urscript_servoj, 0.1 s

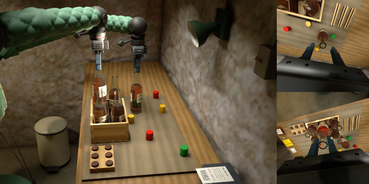R joints -37 134 55 113 124 -85 58, 659 -232 335, 0 0 -100, 7 100 0, 28. L joints 106 13 -91 75 -77 96 -122, 860 -97 265, 0 0 -100, 7 100 0, 55. Torso joints 522. Camera 582 -1369 756, 20 88 -43, 98 -21 3
servoj([-0.6410, 2.3365, 0.9606, 1.9658, 2.1626, -1.4758, 1.0048]) # right
rq_move(190) # right
servoj([1.8430, 0.2284, -1.5798, 1.3059, -1.3372, 1.6791, -2.1260]) # left
rq_move(127) # left
set_torso([0.522])

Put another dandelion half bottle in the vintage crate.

servoj([-0.6416, 2.3341, 0.9582, 1.9678, 2.1598, -1.4735, 1.0038]) # right
rq_move(255) # right
servoj([1.8344, 0.2291, -1.5835, 1.3099, -1.3437, 1.6709, -2.1245]) # left
